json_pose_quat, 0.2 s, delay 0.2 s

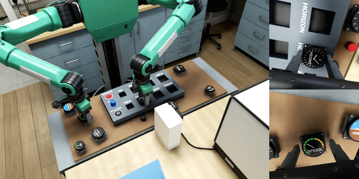R 552 -342 49, 0 0 -100, -95 -31 0, 72. L 608 -61 66, -1 1 -100, 100 0 -1, 55. Base. Camera 1215 -342 810, -65 26 -71, 44 90 -7
{"right": {"position": [0.552, -0.342, 0.049], "rotation": [0.000, 0.808, -0.589, 0.000], "gripper": 0.072}, "left": {"position": [0.608, -0.061, 0.066], "rotation": [0.005, -0.708, -0.706, 0.001], "gripper": 0.055}, "base": [0.000, 0.000, 0.000]}

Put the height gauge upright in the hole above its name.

{"right": {"position": [0.552, -0.343, 0.049], "gripper": 0.032}, "left": {"position": [0.608, -0.061, 0.065], "rotation": [0.006, -0.708, -0.706, 0.000], "gripper": 0.072}}
